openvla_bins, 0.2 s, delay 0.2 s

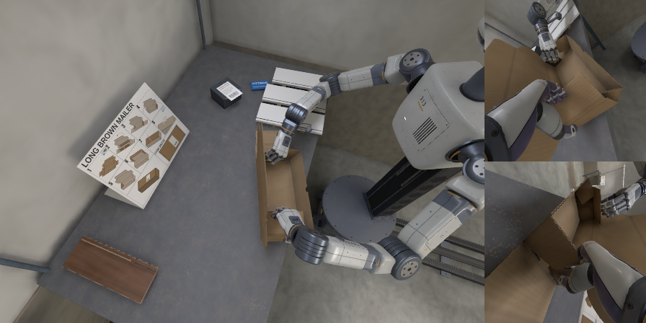R 118 -15 1100, -60 42 68, 4 86 -50, 7, tips 15 33 124, 21 56 127, 5 54 124, -13 52 121, -28 54 109. L 146 229 858, -22 52 82, 3 85 -53, 61, tips 15 -9 124, 21 -87 126, 4 -84 125, -13 -85 122, -28 -87 109. Base. Camera 982, 0 -50 -86

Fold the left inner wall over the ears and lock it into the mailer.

153 117 114 129 144 121 87 128 130 128 128 127 129 128 128 128 129 131 128 129 129 128 128 128 128 128 128 128 168 128 128 128 128 129 127 128 128 128 128 128 128 128 128 128 128 128 128
